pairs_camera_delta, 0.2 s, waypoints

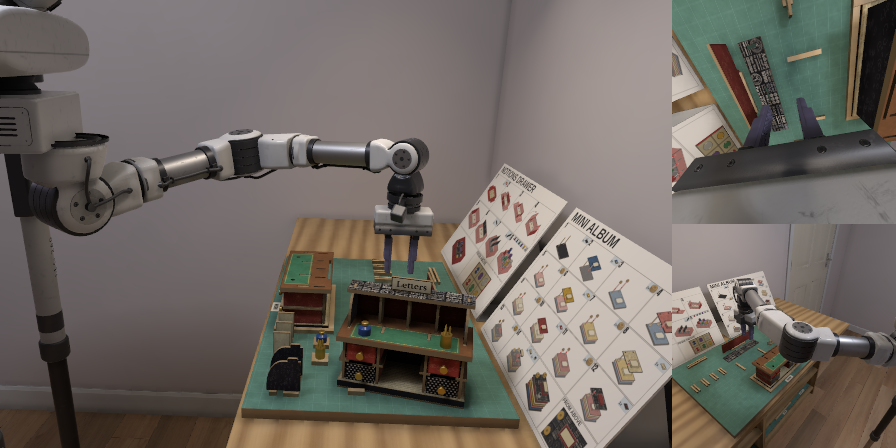R 127 86 1058, -4 96 29, -100 -5 1, 35. Base. Camera 506, 3 -96 -29

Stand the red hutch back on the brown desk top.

position x=+49 y=+15 z=+2 rotation rx=+0.2 ry=+0.2 rz=-0.6 grip=-12
